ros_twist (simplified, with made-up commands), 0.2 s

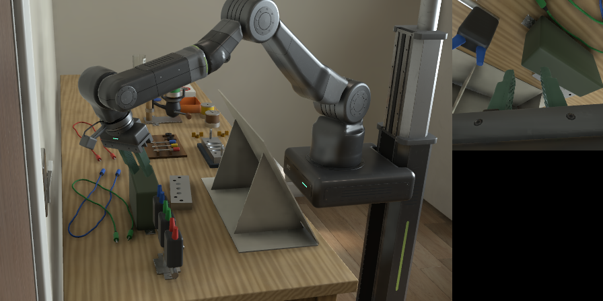R 639 206 164, -37 -17 -91, 64 -76 -12, 32. Base. Camera 787 1460 692, -25 -90 -36, -97 25 4

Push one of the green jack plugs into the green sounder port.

twist: {linear: {x: 0.106, y: 0.048, z: -0.081}, angular: {x: -0.15, y: -0.26, z: 0.49}}
gripper: {position: 0.032}
cmd_vel: {linear: {x: 0.000, y: 0.000}, angular: {z: 0.00}}
